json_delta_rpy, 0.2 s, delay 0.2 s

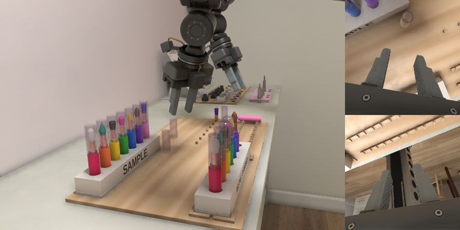R 395 -317 169, -41 17 -90, -37 -93 -1, 33. L 543 -96 148, 25 -26 -93, -74 -68 -2, 36. Base. Camera 424 650 315, 18 -95 -24, -98 -18 -4

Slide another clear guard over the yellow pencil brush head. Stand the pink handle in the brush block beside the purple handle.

{"right": {"position": {"x": -3.9, "y": -41.1, "z": -24.4}, "rotation": {"roll": -0.1, "pitch": 0.1, "yaw": 3.1}}, "left": {"position": {"x": 7.0, "y": -8.9, "z": -12.7}, "rotation": {"roll": -0.7, "pitch": -0.4, "yaw": 3.1}}}
